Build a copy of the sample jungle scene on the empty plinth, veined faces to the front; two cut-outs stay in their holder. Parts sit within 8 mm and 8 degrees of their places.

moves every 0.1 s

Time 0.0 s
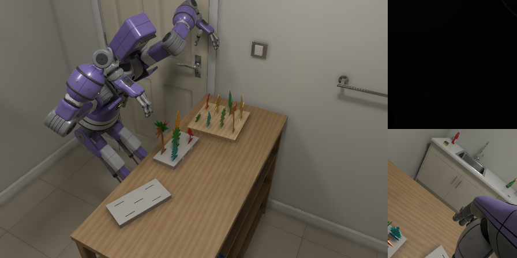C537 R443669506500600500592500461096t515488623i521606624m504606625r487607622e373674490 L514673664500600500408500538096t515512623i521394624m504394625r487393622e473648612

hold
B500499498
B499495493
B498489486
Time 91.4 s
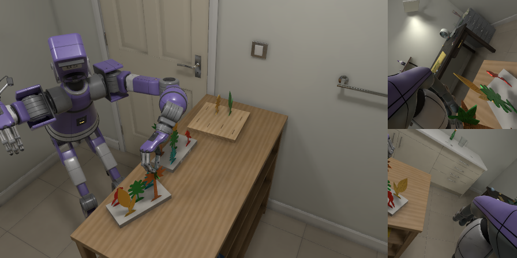C537 R346669457500600500563500423096t515488623i521606624m504606625r487607622e277674476 L459709463509591461577519561013t515468624i521440626m504440625r488442622e470683566

Lm500498500
hold
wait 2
L500498500
L500496500
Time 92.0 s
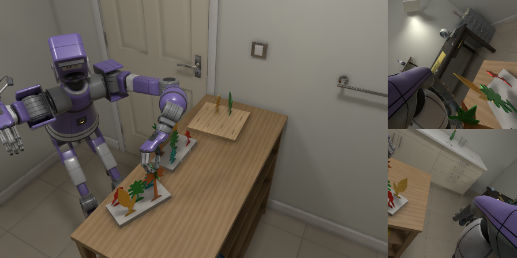C537 R346669457500600500563500423096t515488623i521606624m504606625r487607622e277674476 L459708463509591461577519561015t515468624i521438626m504439625r488438622e470683566

L500493500
L500491501t500502500i500498500m500498500r500498500e500491500
Re499499501 L498491505t500503500m500497500r500497500
L496490511
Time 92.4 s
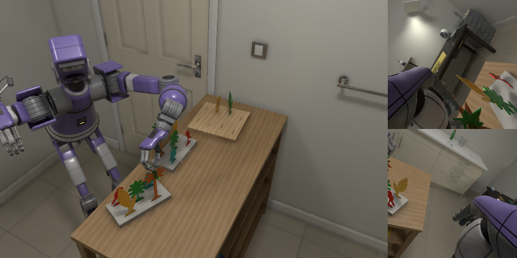C537 R346670457500600500563500423096t515488623i521606624m504606625r487607622e277674476 L459705464509592461577519561018t515470624i521437626m504437625r488436622e470680567

L492483519t500501500
L489481526
L486475530
L485474532
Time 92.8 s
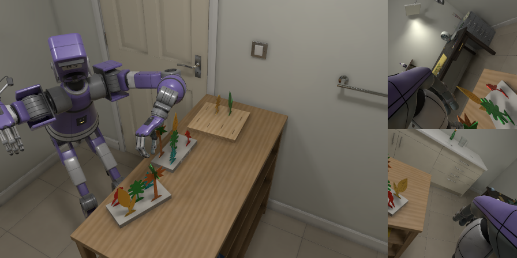C537 R346669457500600500563500423096t515488623i521606624m504606625r487607622e277674476 L454696475509591460577519562020t515471624i521436626m504436625r488435622e473676577

L486476531
L487477529
L491483521
L494489513
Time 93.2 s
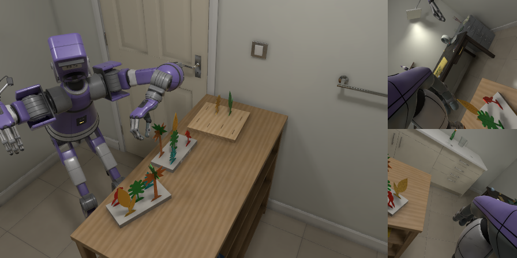C537 R346669457500600500563500423096t515488623i521606624m504606625r487607622e277674476 L449687487509591460577519562020t515471624i521436626m504436625r488435622e474673586

L497495507
hold
hold
hold
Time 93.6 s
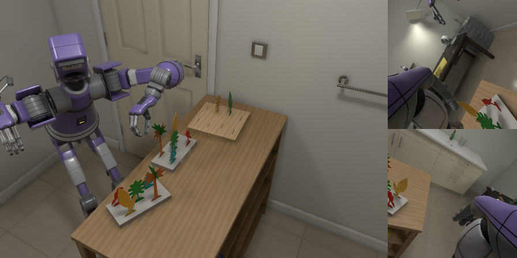C537 R346669457500600500563500423096t515488623i521606624m504606625r487607622e277674476 L448685489509591461577519561020t515471624i521436626m504436625r488435622e474672588

hold
hold
hold
hold
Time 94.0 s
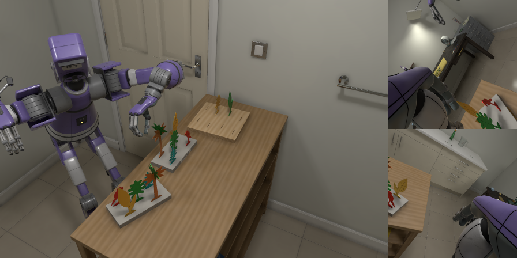C537 R346669457500600500563500423096t515488623i521606624m504606625r487607622e277674476 L448685489509591461577519561020t515471624i521436626m504436625r488435622e474672588

hold
hold
hold
hold
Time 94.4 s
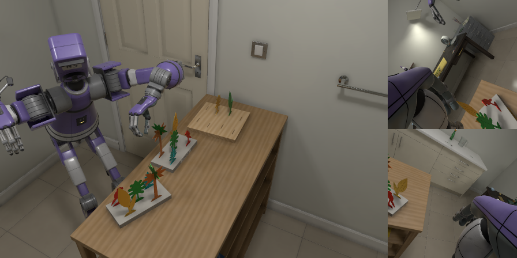C537 R346669457500600500563500423096t515488623i521606624m504606625r487607622e277674476 L448685489509591461577519561020t515471624i521436626m504436625r488435622e474672588

done
